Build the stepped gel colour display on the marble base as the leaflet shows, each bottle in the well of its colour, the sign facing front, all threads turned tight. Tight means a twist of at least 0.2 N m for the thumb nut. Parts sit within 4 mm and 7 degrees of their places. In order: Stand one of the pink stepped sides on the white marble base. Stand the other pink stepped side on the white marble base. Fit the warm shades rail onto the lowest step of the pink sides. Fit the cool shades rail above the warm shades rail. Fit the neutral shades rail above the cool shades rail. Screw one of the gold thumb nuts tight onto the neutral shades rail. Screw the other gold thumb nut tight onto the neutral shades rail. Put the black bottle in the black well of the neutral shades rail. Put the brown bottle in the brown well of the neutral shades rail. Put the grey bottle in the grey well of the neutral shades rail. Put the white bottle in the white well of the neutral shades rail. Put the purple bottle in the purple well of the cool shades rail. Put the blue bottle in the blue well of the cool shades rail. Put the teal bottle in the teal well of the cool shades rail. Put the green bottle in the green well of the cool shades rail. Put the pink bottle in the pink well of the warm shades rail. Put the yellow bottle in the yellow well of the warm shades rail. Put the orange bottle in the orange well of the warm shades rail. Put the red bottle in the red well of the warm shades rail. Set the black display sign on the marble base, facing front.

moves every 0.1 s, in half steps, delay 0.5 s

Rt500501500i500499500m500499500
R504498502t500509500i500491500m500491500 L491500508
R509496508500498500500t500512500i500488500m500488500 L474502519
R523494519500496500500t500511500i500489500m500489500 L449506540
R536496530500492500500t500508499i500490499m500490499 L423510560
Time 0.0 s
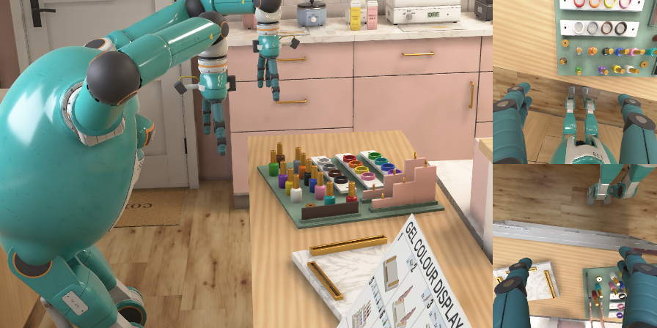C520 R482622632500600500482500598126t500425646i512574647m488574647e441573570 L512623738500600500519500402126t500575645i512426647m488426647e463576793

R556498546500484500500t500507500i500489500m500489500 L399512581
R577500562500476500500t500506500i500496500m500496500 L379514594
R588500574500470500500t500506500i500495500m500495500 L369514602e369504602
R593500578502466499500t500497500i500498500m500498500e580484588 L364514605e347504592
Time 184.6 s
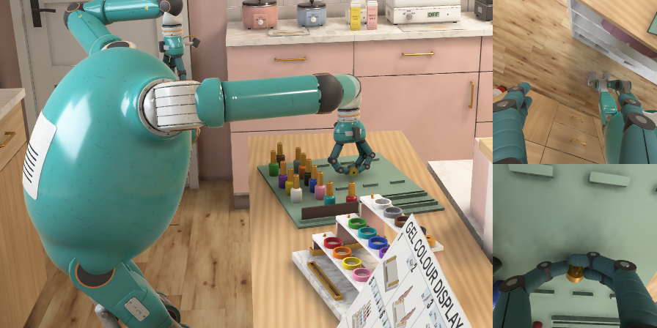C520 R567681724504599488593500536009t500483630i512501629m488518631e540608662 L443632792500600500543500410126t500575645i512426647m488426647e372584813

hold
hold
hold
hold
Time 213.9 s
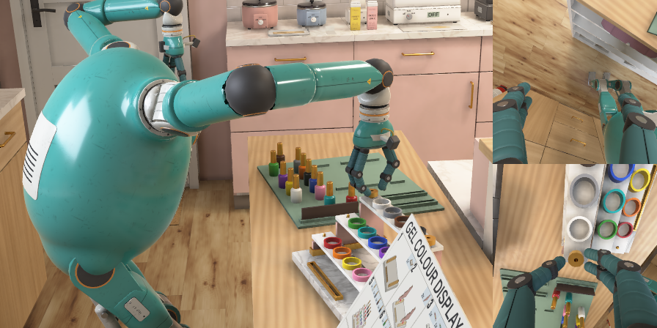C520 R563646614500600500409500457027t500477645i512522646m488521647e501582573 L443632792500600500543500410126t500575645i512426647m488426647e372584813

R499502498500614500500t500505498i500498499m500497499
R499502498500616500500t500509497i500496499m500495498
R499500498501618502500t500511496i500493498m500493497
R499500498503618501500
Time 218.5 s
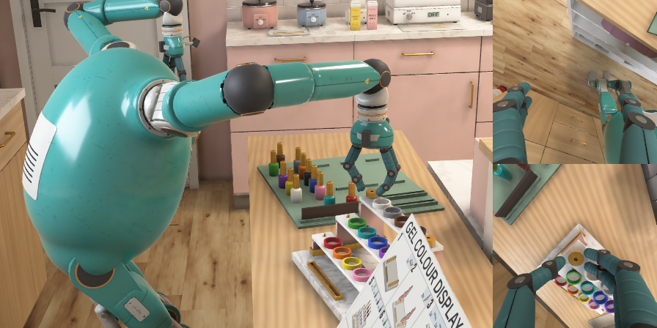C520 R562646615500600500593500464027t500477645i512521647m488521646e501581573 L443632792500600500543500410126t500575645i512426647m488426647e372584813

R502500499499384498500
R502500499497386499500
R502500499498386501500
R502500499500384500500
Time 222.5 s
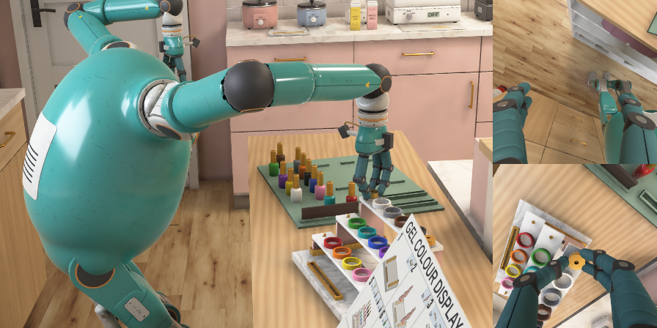C520 R562649614500600500574500567015t500483645i512515646m488517646e500580573 L443632792500600500543500410126t500575645i512426647m488426647e373584813

R501500502500616500500
R500500500500618500500
R500500500502618499500t500508497i500494498m500494498
R500500500502616499500t500507497
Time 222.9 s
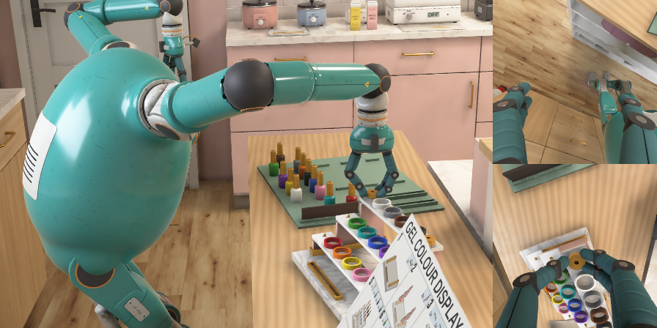C520 R562649614500600499599500487015t500483645i512516646m488517646e501580573 L443632792500600500543500410126t500575645i512426647m488426647e373584813

R500500500501616502500t500508497
R500500500501616502500t500509497i500493498m500493498
R500500500500610500500t500510496
R500500500500570500500
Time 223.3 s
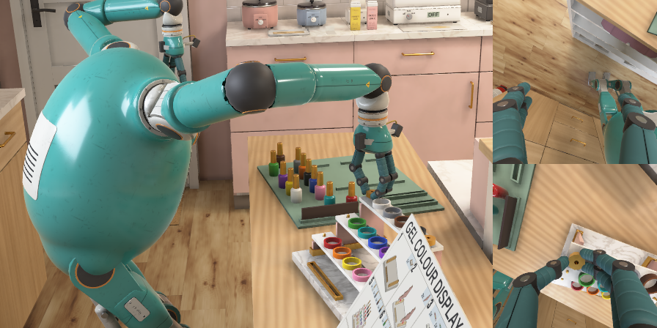C520 R562649615500600499555499416015t500483645i512516646m488517646e501581573 L443632792500600500543500410126t500575645i512426647m488426647e372584813

R500500500500526500500
Rm500493497
R498500501t500507498i500496499m500495498
Rt500505498i500497499m500496498
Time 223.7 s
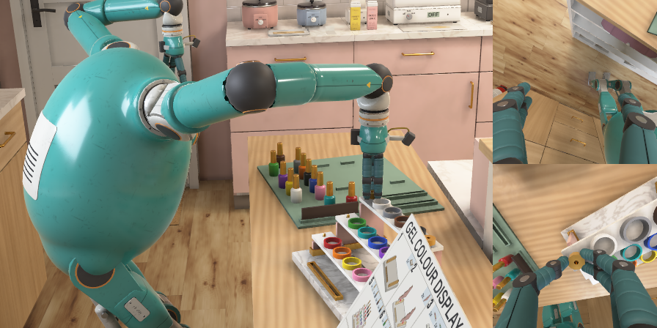C520 R563649615500600500472500404016t500483645i512515646m488517646e501581574 L443632792500600500543500410126t500575645i512426647m488426647e373584813

Rt500502500i500499500m500499500
R500498500500496500500t500499500i500501500m500501500
R498492501500480500500t500498500i500502500m500502500
R498488501500458500500t500497499i500503500m500503500
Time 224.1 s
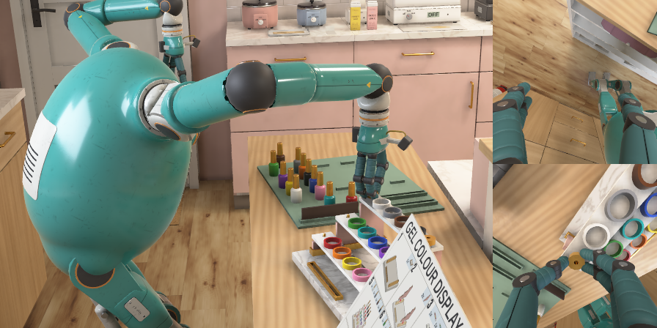C520 R563649615500600499444500417016t500483645i512516646m488516646e501581574 L443632792500600500543500410126t500575645i512426647m488426647e373584813

R498488501500428500500t500496500i500504500m500504500
R497492499500400500500t500497500m500503500
R497496499500388500500t500498500i500503500
R499500498500386500500m500501500
R499500498500384500500
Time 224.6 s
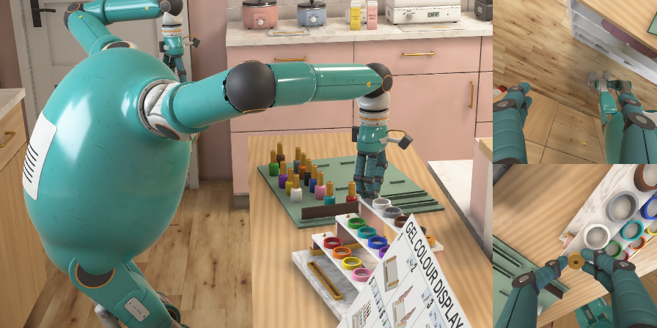C520 R563648615500600499449499414019t500481646i512517647m488518646e501581574 L443632792500600500543500410126t500575645i512426647m488426647e373584813

R499500498500384500500
R499500498500384500500e500508496
R499500498500386500500
R502498499500386500500
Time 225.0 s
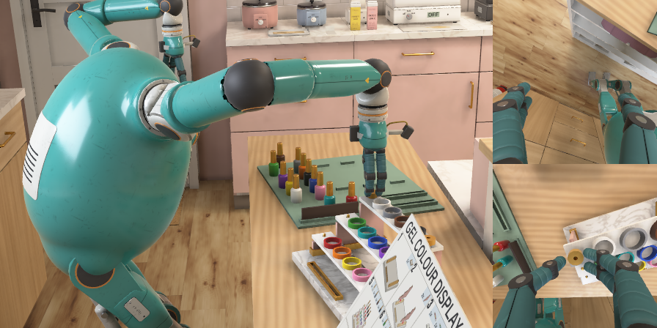C520 R562646615500600500513500401026t500478646i512521647m488521646e501580574 L443632792500600500543500410126t500575645i512426647m488426647e373584813

R501502497497386499500
R501500497499384498500
R501500497500384500500
R502500499500386500500
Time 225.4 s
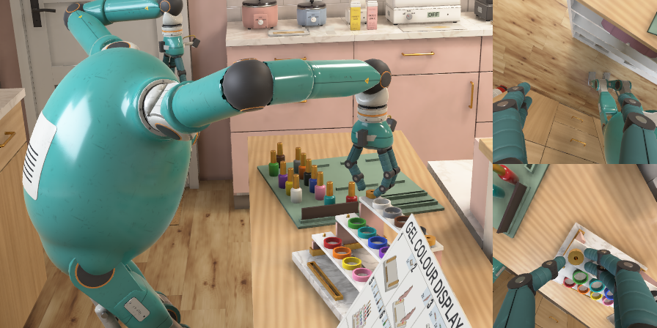C520 R562646614500600500584500445027t500477645i512522647m488522646e500580573 L443632792500600500543500410126t500575645i512426647m488426647e373584813

R502500499500386500500
R502500499498384501500
R502500499498384501500
R503500501500384500500
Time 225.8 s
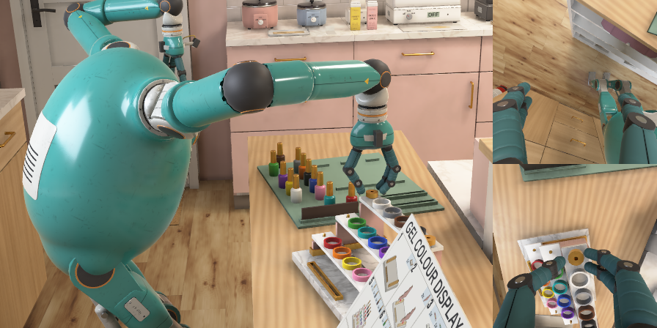C520 R562646614500600500596500527027t500477645i512522647m488522646e500580573 L443632792500600500543500410126t500575645i512426647m488426647e372584813

R501500502500386500500
R501500502500386500500
R501500502500384500500
R501500502499384498500
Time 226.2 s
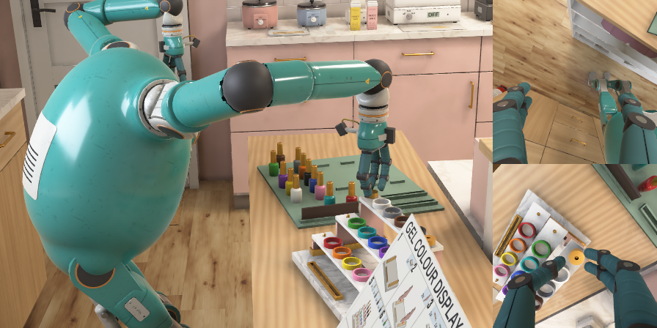C520 R562646614500600500543500590027t500477645i512522647m488522646e500580573 L443632792500600500543500410126t500575645i512426647m488426647e373584813

R501500502499384498500
R501500502500384500500
R501500502498386501500
R499500503500386500500
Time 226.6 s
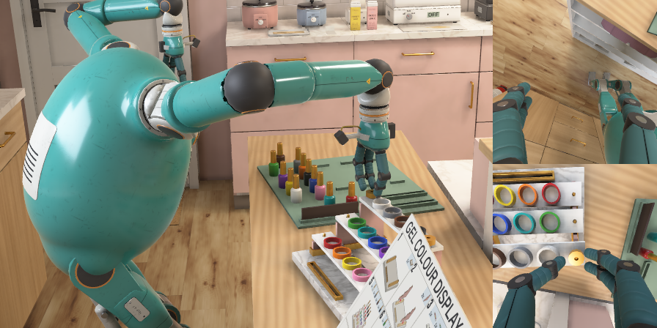C520 R563646614500600500460500592027t500477645i512522647m488522646e501581573 L443632792500600500543500410126t500575645i512426647m488426647e373584813

R499500503500392500500
R500500500499432498500
R500500500500476500500
R499500498500496500500
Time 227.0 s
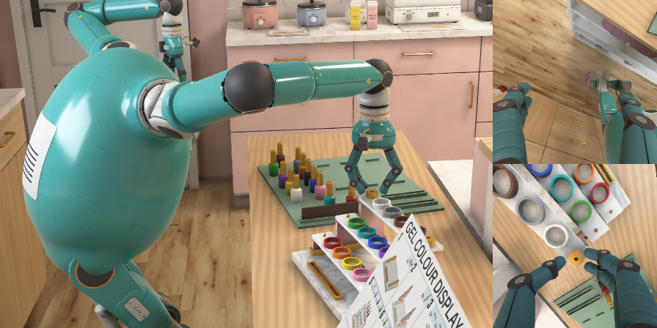C520 R563646614500600500404500530027t500477645i512522647m488522646e501581573 L443632792500600500543500410126t500575645i512426647m488426647e373584813

hold
R500502500t500504500i500495500m500496500
R500508500t500505500i500494500
R498514501500504500500t500505500m500496500
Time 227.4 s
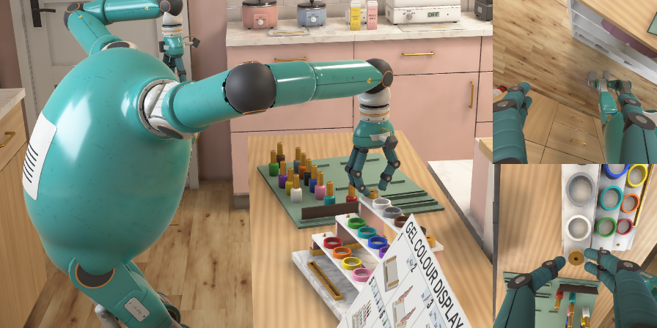C520 R563646615500600500408500460027t500477645i512522647m488522646e501581573 L443632792500600500543500410126t500575645i512426647m488426647e372584813

R500512500500512500500t500505500i500494500m500496500
R500506500500528500500t500499500i500497500m500496500
R499502498500564500500i500499500m500499501
R501502497500600500500t500509497i500493497m500495498
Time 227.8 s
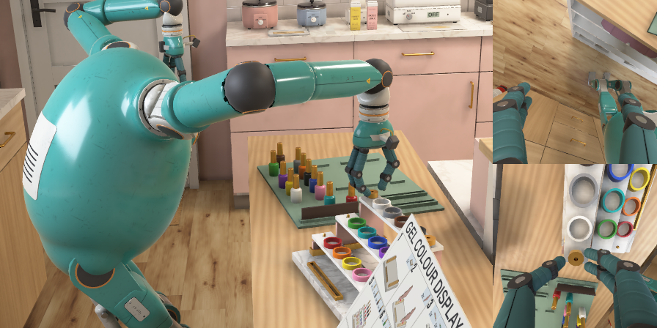C520 R563646615500600500409500458026t500478645i512521647m488521646e501581573 L443632792500600500543500410126t500575645i512426647m488426647e373584813

R502502499502616499500t500519493i500488495m500489496
R500500500502620499500t500524489i500483493m500484493
R499500498500620500500m500484493
R499500498501620502500i500483493m500483493
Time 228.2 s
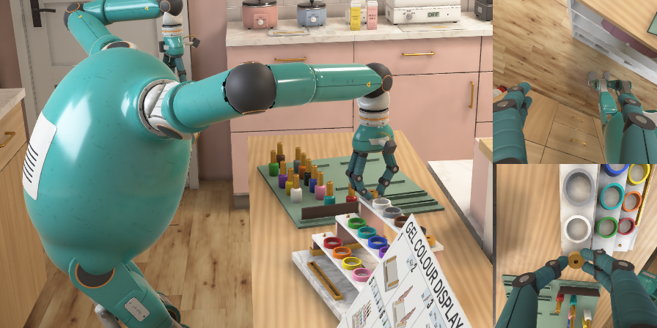C520 R563648615500600500405500468017t500482646i512516647m488517647e501581573 L443632792500600500543500410126t500575645i512426647m488426647e372584813

R499500498501612502500e498504497
R499500498500600500500t500521490
R500498500500588500500t500519492i500484494m500485494
R500498500500578500500t500515494i500488495m500488495
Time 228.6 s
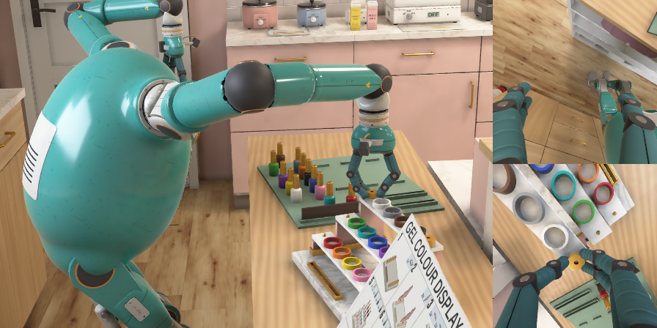C520 R563649614501600500411501546015t500484645i512515646m488516646e501581573 L443632792500600500543500410126t500575645i512426647m488426647e373584813

R500500500500572500500
R497500499500570500500
R497500499500570500500
R498500501500570500500
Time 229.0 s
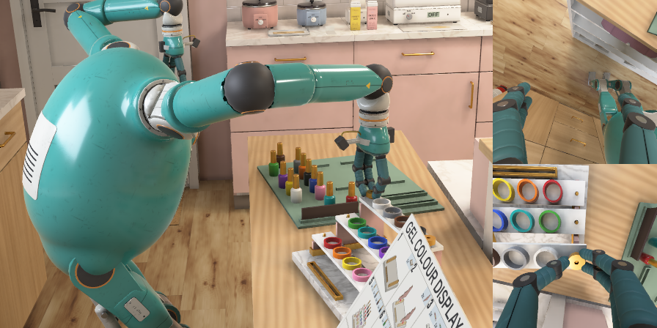C520 R563649614500600500473500596014t500484645i512515646m488516646e501581573 L443632792500600500543500410126t500575645i512426647m488426647e372584813

R500498500500570500500
R500498500500570500500
R498500501500570500500
R498500501500570500500
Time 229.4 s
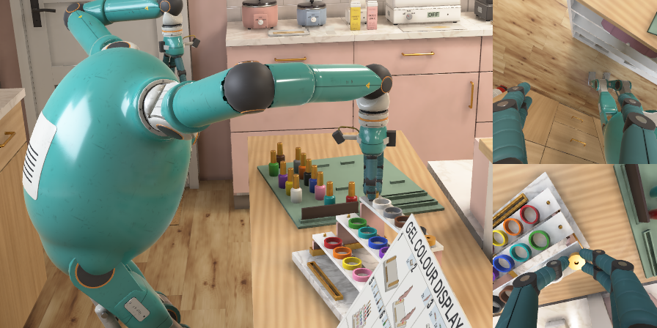C520 R562649614500600500528500596014t500484645i512515646m488516646e501581573 L443632792500600500543500410126t500575645i512426647m488426647e372584813

R497498499502570499500
R497498499502570499500
R498500501500570500500
R500500500500570500500
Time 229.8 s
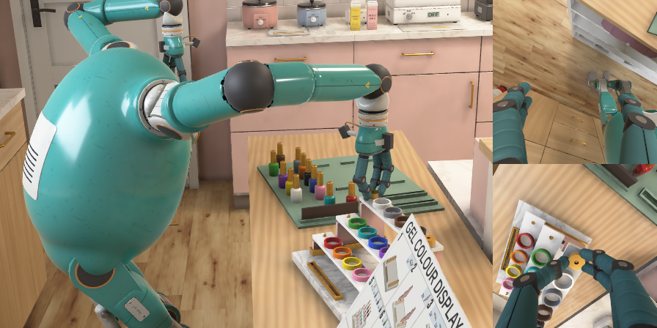C520 R562649614500600500572500569014t500484645i512515646m488516646e501580573 L443632792500600500543500410126t500575645i512426647m488426647e372584813

R500500500500570500500t500517493i500486495m500485495
R498498501500570500500t500519492i500484494m500484494
R498498501501570502500t500517493i500486495m500485495
R498500501501570502500t500519491i500484493m500483493
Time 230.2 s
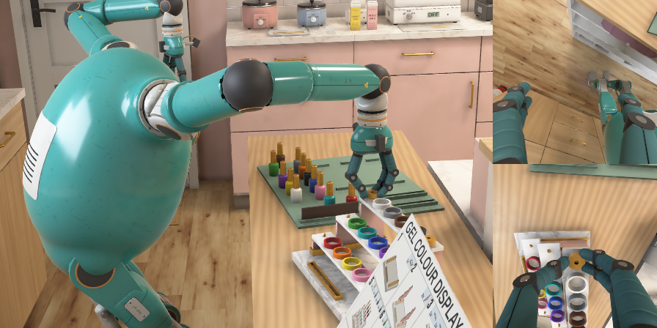C520 R562649614500600500597500524014t500484645i512515646m488516646e500580573 L443632792500600500543500410126t500575645i512426647m488426647e372584813

R498500501500570500500t500520490i500482492m500481492e501506497
R498500501500570500500
R497500499500572500500i500482493
R500500500500494500500
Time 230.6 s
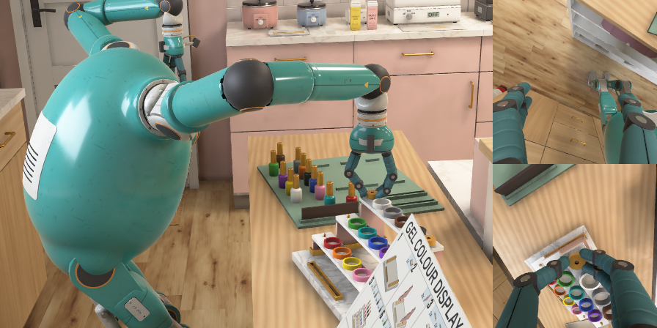C520 R562649614500600500596499473014t500484645i512515647m488517646e500580573 L443632792500600500543500410126t500575645i512426647m488426647e372584813

hold
hold
hold
hold
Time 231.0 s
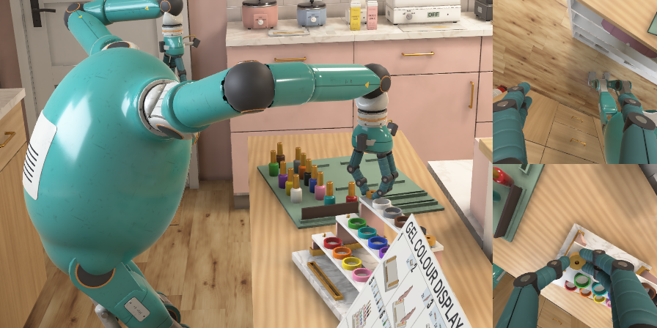C520 R562649615500600500570500429014t500485645i512515646m488517646e501581573 L444632792500600500543500410126t500575645i512426647m488426647e372584813

R497498502501512502500
R496498500501526502500
R496498500501530502500
R496498500500530500500
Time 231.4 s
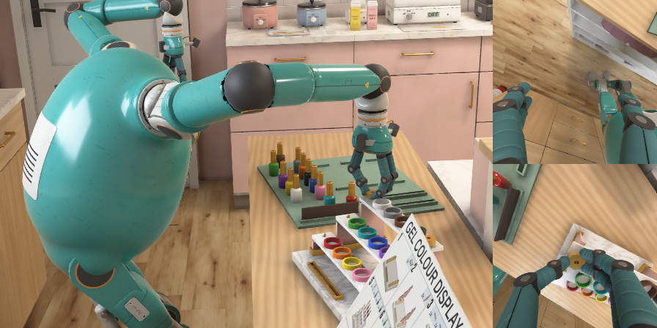C520 R562649614500600500572499430014t500485645i512515647m488516646e501581573 L443632792500600500543500410126t500575645i512426647m488426647e373584813

R496498500500520500500
hold
R498500501
hold
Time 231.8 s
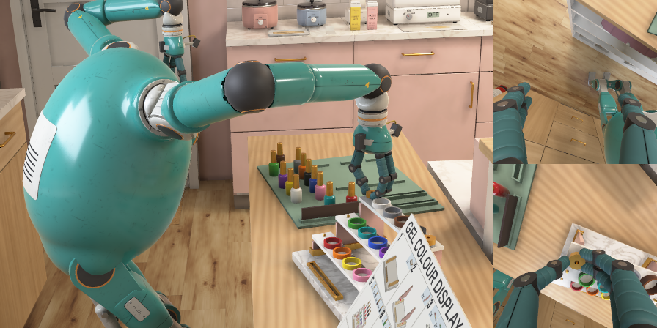C520 R562649615500600500563500422014t500485645i512515647m488516646e501581573 L444632792500600500543500410126t500575645i512426647m488426647e372584813

hold
R496500500501518502500
R496500500501534502500
R498500501500540500500
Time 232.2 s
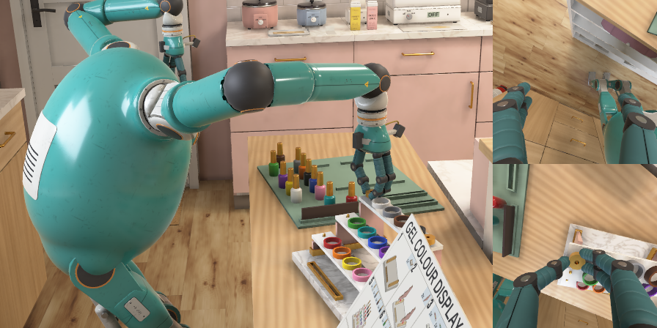C520 R562648615500600500554500416014t500485645i512515647m488516646e500580573 L444632792500600500543500410126t500575645i512426647m488426647e372584813

R498500501500538500500
R496500500501524502500
R496498500501510502500
hold
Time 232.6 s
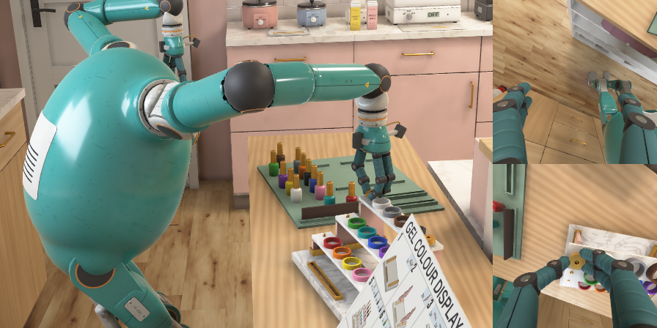C520 R562649615500600500547500412014t500485645i512515647m488516646e501580573 L444632792500600500543500410126t500575645i512426647m488426647e372584813

hold
R497502502t500516493i500487495m500486495
Rt500505498i500495498m500495498
R496500500t500499500i500501500m500501500
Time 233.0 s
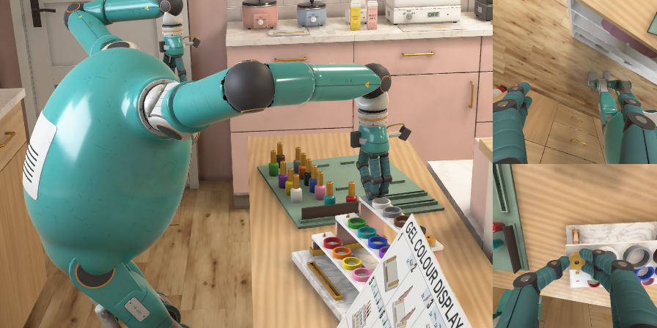C520 R562649615500600500528500404014t500484645i512515647m488516646e501580573 L444632792500600500543500410126t500575645i512426647m488426647e372584813

Rt500498500i500502500m500502500
R496498500t500497500i500503500m500503500
R496496500t500496500i500504500m500503500
R497488499t500492500i500509500m500507500
R497476502i500508499m500505500
R496464516m500503500
R491458537500498500500i500501500
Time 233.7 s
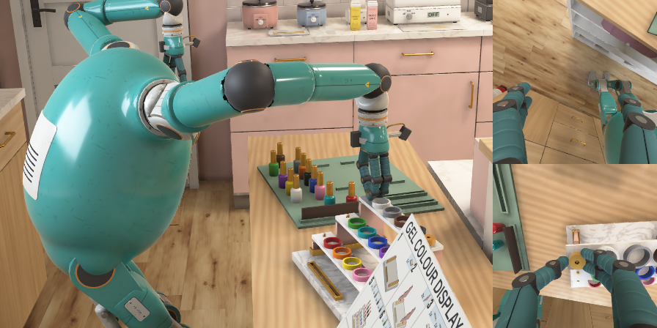C520 R562648615500600500528500404019t500482645i512517647m488519647e501580573 L444632792500600500543500410126t500575645i512426647m488426647e372584813

R480472574500488500500
R469494607500476500500
R465512624497460499500
R464518626499446498500e579552545
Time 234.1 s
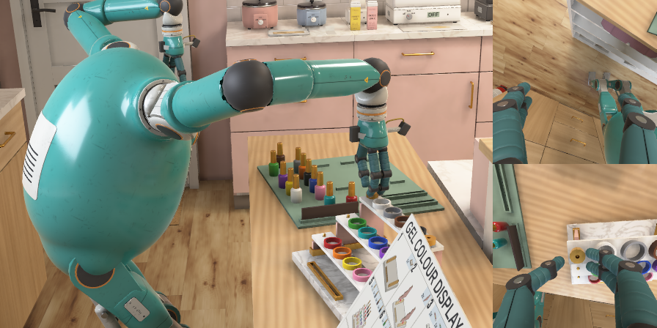C520 R562645615500600500527500404033t500475645i512525647m488525647e500580573 L443632792500600500543500410126t500575645i512426647m488426647e373584813

R464522626499434498500
R464522626499428498500
R464522626499424498500
R464522626499422498500
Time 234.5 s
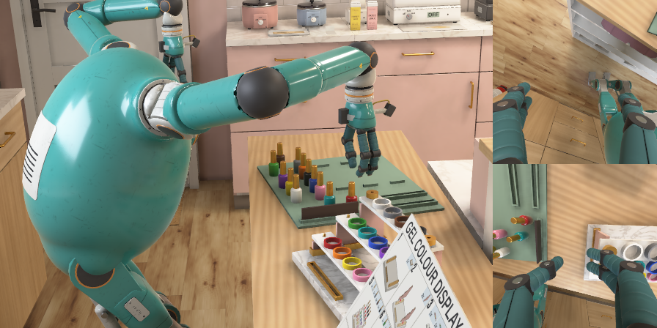C520 R557641633500600500539500408034t500474645i512526647m488525647e506584575 L443632792500600500543500410126t500575645i512426647m488426647e373584813

R464522626501422497500
R464522626501424497500e554534614
R466522625501430497500
R465522624502436499500
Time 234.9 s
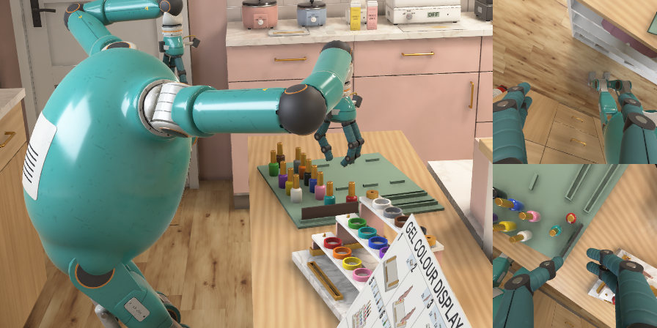C520 R549645661502600499578498438034t500474645i512525647m488525647e524596588 L443632792500600500543500410126t500575645i512426647m488426647e373584813

R468522610502450499500
R474524591502464499500
R483526556502478499500
R493524525502490499500
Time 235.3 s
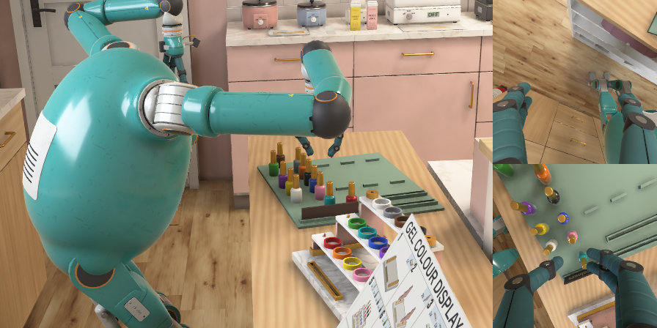C520 R541650688504600499600496491034t500474645i512525647m488525647e539606612 L443632792500600500543500410126t500575645i512426647m488426647e373584813

R499516507502496499500
hold
hold
hold
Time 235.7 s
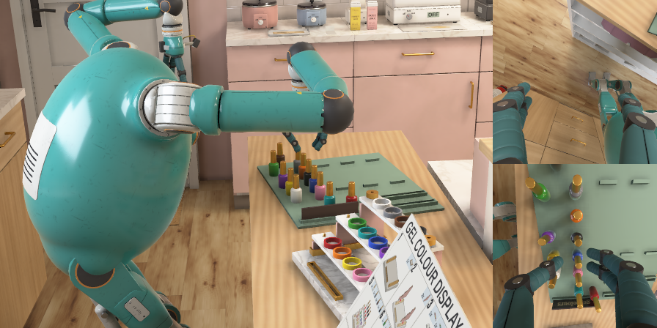C520 R535655710504600501597496525034t500474645i512525647m488525647e543612636 L443632792500600500543500410126t500575645i512426647m488426647e373584813

hold
R502508499t500505500i500495500m500495500
R503516501
R506530503500502500500i500494500m500495500
R506536503t500505500i500494500m500495500
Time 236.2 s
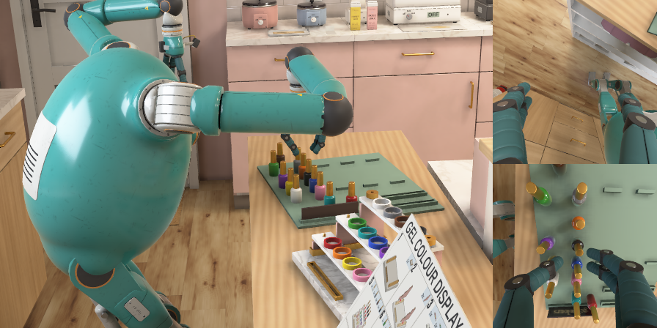C520 R535658712505600501596495528034t500474645i512525647m488525647e543614638 L443632792500600500543500410126t500575645i512426647m488426647e373584813

R504534502t500504500i500494500m500495500
R500524500t500504500i500494500m500495500
Rt500504500i500494500m500495500
R500502500t500504500i500494500m500495500
Rt500504500i500494500m500495500
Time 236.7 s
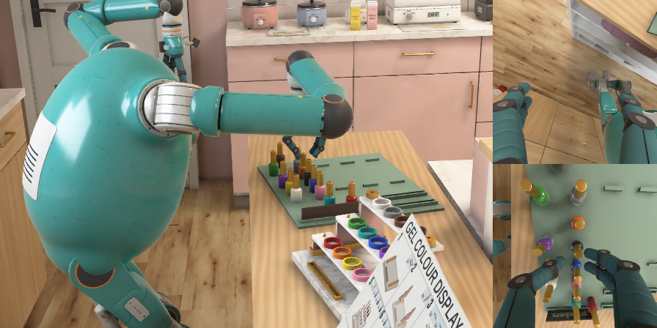C520 R535662712505600501596495527025t500478645i512521647m488521647e543616638 L443632792500600500543500410126t500575645i512426647m488426647e373584813

Rt500504500i500494500m500495500
Rt500499500i500499499m500494500
Rt500499500m500494500
Rt500503499i500496498m500498499
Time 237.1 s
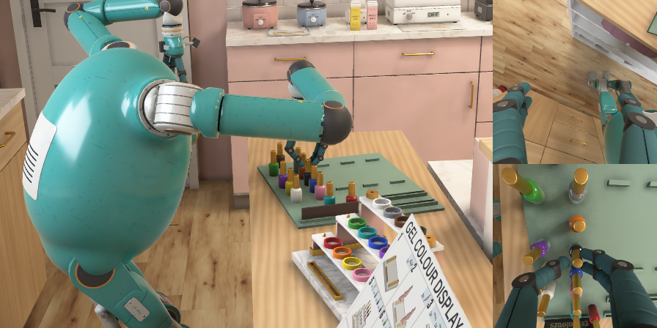C520 R536667712505600501596495527014t500483645i512514647m488515647e543619638 L443632792500600500543500410126t500575645i512426647m488426647e373584813

Rt500508497i500494498m500498498
Rt500510497i500493498m500498498
Rm500496498
R500498500t500507498i500493498
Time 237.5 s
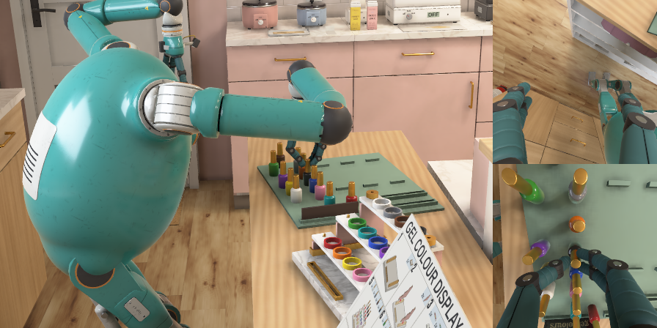C520 R536667712505600501596495527007t500486646i512510648m488510647e543618638 L443632792500600500543500410126t500575645i512426647m488426647e373584813

R500488500m500495498
R500472500i500492497
R501448497
R502424492e504448495
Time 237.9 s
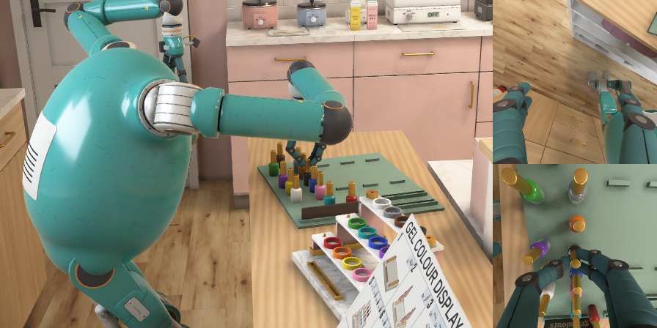C520 R536667712505600501596495527006t500487645i512510647m488509647e543619638 L443632792500600500543500410126t500575645i512426647m488426647e373584813

R508404474e502418476
R515392450498498501500e497410454
R522404421498488501500e487418420
R527426397500476500500e477442398
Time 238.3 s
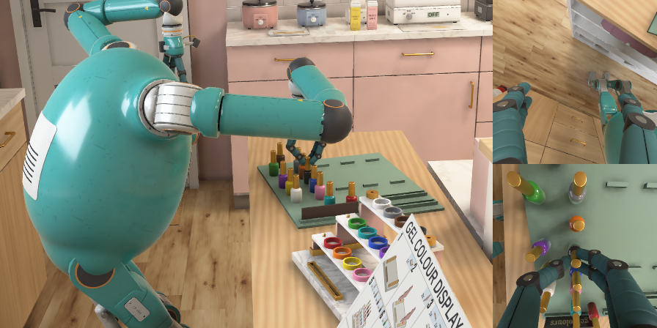C520 R536664712505600502596495527005t500487646i512509647m488509647e543617638 L443632792500600500543500410126t500575645i512426647m488426647e373584813

R532452383500466500500t500508497i500492497e466466384
R534470375499460498500i500491497m500495498
R535478372499456498500t500509496i500491496m500494498
R535482372498452501500t500510496i500490496
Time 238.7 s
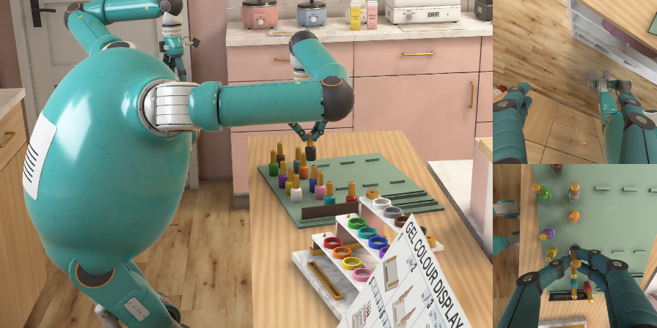C520 R538644707505600502596495528005t500487646i512509647m488509646e543602633 L443632792500600500543500410126t500575645i512426647m488426647e372584813

R535482372498450501500
R537480371497448499500
R537480371499444498500
R535482372499444498500
